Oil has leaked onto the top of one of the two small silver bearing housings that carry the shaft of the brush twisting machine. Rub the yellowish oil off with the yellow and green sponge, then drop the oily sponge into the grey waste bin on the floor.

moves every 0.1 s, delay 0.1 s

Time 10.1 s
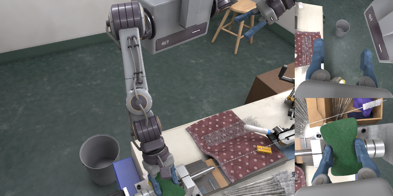C546 R512661317528586456415500447038e487575388 L575602423424566497489491599072e628572491

R488501523
R491500524
R497490520500499500500
R503478516501497501500e502480517
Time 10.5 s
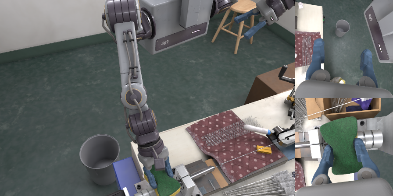C546 R509661323528585456415500447037e484572391 L575602423424565497489491599072e628572490

R512466517501495501500
R521460521501492501500
R531464528501490501500
R536471533501488501500
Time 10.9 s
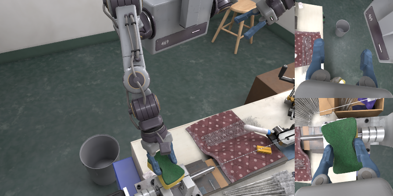C546 R514649330530586458419499441037e486563399 L575602423424565498489491599072e628572490

R536479532502488501500
R530485528502489501500
R520491519
R511496510
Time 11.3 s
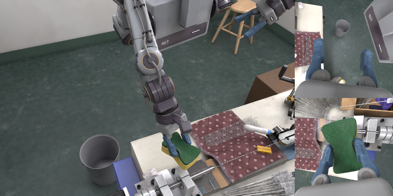C546 R524644339533587463427499432037e489558405 L575602424424565498489491599072e628572490

hold
hold
hold
hold
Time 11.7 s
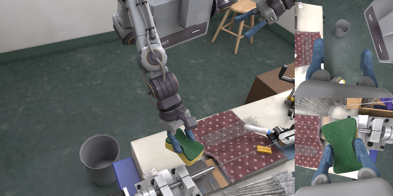C546 R525643340534587464427500431037e489558406 L575602424424565498489491599072e628572490

hold
hold
hold
hold
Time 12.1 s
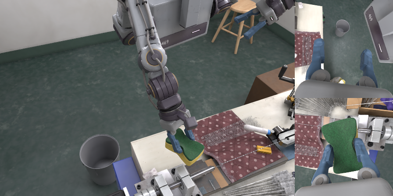C546 R525643340534587464427500431037e489558405 L575602424424565497489491599072e628572491

hold
hold
hold
hold
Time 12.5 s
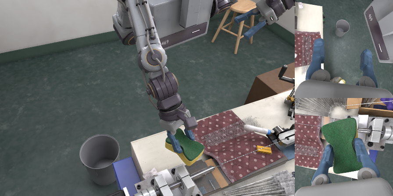C546 R525643340534587464427500431037e489558405 L575602424424565497489491599072e628572490

hold
hold
hold
hold
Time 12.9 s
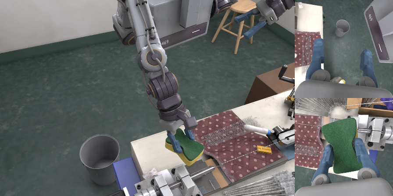C546 R525643340534587464427500431037e489558405 L575602424424565497489491599072e628572490

hold
hold
hold
hold
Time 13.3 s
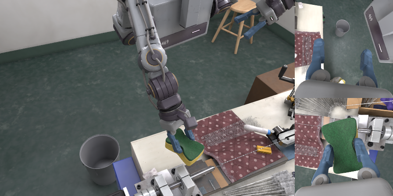C546 R525643340534587464427500431037e489558405 L575602424424565497489491599072e628572490

hold
hold
hold
hold
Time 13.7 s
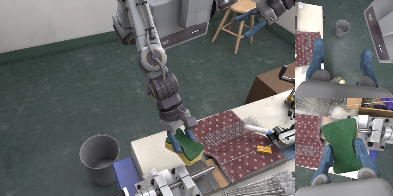C546 R525643340534587464427500431037e489558405 L575602424424565498489491599072e628572490

hold
hold
hold
hold
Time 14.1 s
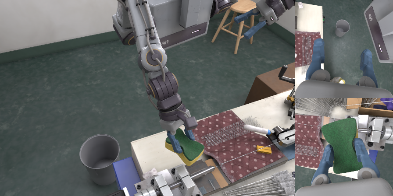C546 R525643340534587464427500431037e489558405 L575602424424565497489491599072e628572490

B499500499
B493500492
B481499478
B466498461
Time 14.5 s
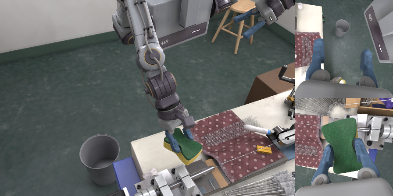C546 R520643342533587463426500433037e485558409 L572602424425566499492491599072e626572490

R497501503500500500500 B453498447
B445498436
B440498431
B440499430
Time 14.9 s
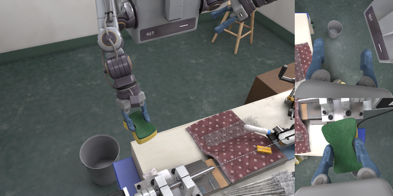C546 R483643364526587458415500447037e461558436 L549602436426566513509491599072e615572491

B443499435
B451499443
B463498456
B477499472
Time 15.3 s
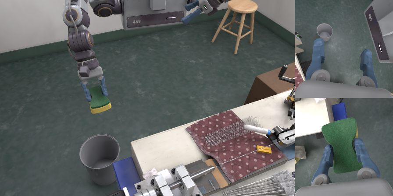C546 R453644392519587454407500462037e443558465 L529602451429565526526491596072e604572493

B491499489
hold
hold
hold
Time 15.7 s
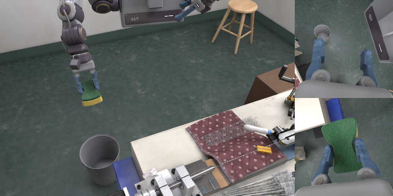C546 R450643394518587453407500464037e441558469 L528602452429566527528491596072e603572494

hold
hold
hold
R497515505500501500500
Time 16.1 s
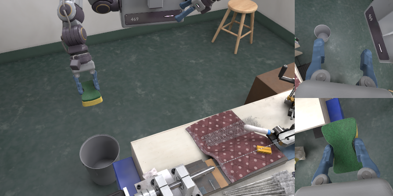C546 R450643394518587453407500464037e441558468 L528602452429565527528491596072e603572494

R494532512
R491551518501502500500
R489561522501502500500
R488568525501503500500
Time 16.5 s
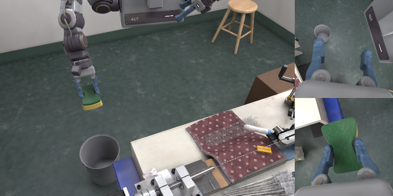C546 R448656398517587454406500466037e439562464 L528602452429565527528491596072e603572494

R488570527501503501500
R488571527501503501500e490539467
R488571527501503501500e490545468
R487571527501503500500e489551469
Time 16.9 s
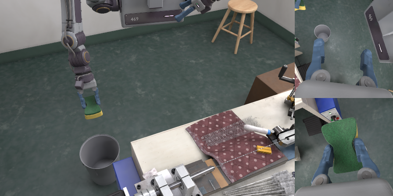C546 R444679406515588454405500469037e436574454 L528602452429566527528491596072e603572494

R487572527501504500500e487556472
R486572527501504500500
R487572527501503501500
R487571527501503501500
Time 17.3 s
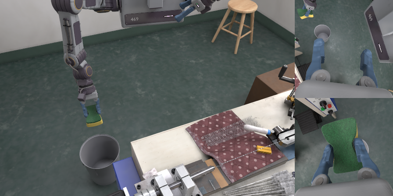C546 R440702414513588455404500472037e431592445 L528602452429566527528491596072e603572494

R487571527501503501500
R487571527501503500500e493571496 Le500500500
R487572527501503500500e497573501
R487572527501503500500e499572507
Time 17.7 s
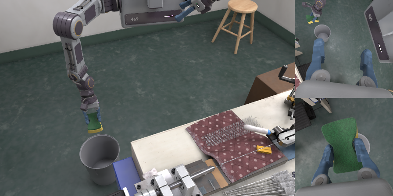C546 R436724423511589456403500475037e429614443 L528602452429566527528491596072e603572494

R487571527501503500500e499573514
R487571528501503500500e501571520
R487571527501503500500e503571527
R488571527501503500500
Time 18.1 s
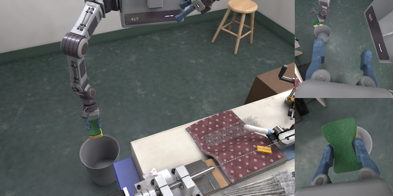C546 R432744430510589456402500478037e429631446 L528602452429566527528491596072e603572494

R489569526501503500500
R491562524501503500500
R492552520500503501500
R494534514
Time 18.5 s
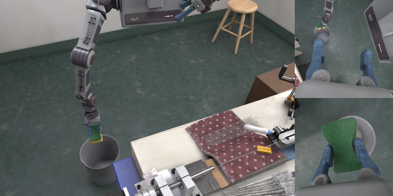C546 R428768438508590457402500481037e431658462 L528602452429566527528491596072e603572494

hold
hold
hold
hold
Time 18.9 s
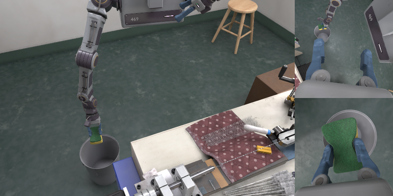C546 R427772440507590457402500482037e432662467 L528602452429566527528491596072e603572494

hold
hold
hold
R500500499
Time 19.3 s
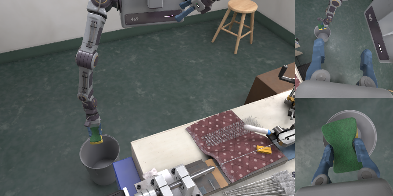C546 R427772440507590457402500482037e432662467 L528602452429565527528491596072e603572494

hold
R500500499
hold
hold
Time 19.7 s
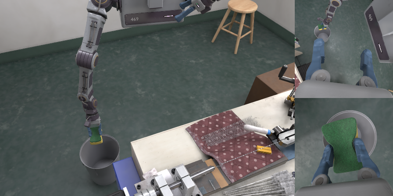C546 R427772440507590457402500482037e432662467 L528602452429565527528491596072e603572494

R501502500 L500502500
R500507500e497507501 L500507500e500507500
R500515500e497515501 L500515500e500516500
R500524500e498524502 L500525500e500524500
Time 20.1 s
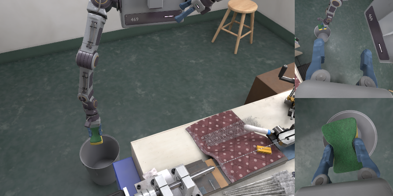C546 R428774440507590457402500483037e431664468 L528604452429566527528491596072e603574494

R500532500e501533508 L500532500e501528499
R500534500e502535509 L500534500e501529500
R500532500e501533505 L500532500e501529500
R500530501e500530502 L500530500e500529500
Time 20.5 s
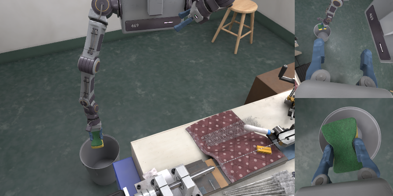C546 R428784440507590457402500483037e432675470 L528614452429565527528491596072e603583493

R500529500e500529501 L500529500e500529500
R500528500e500528500 L500528500e500529500
R500528500e500527499 L500527500e500528500
R500526500e499526496 L500526500e500528500
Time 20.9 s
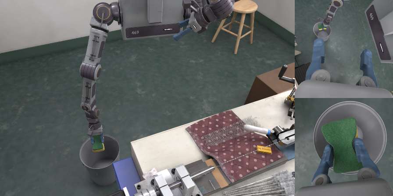C546 R428793440507590457402500482037e432684470 L528623452429565527528491596072e603592493

R500522499e497521491 L500522500e499527501
R500515499e497514490 L500515500e499520501
hold
hold
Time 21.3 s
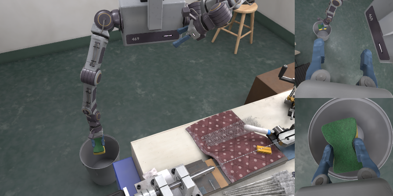C546 R428799440507590457402500483037e431688468 L528629452429565527528491596072e603598494

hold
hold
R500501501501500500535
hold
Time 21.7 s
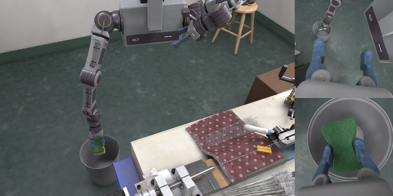C546 R428799440507590457402500482037e431689467 L528629452429565527528491596072e603599494

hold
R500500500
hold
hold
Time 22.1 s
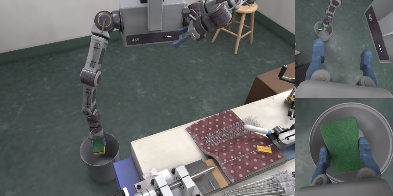C546 R428799440507590457402500482063e431689467 L528629452429565527528491596072e603599494

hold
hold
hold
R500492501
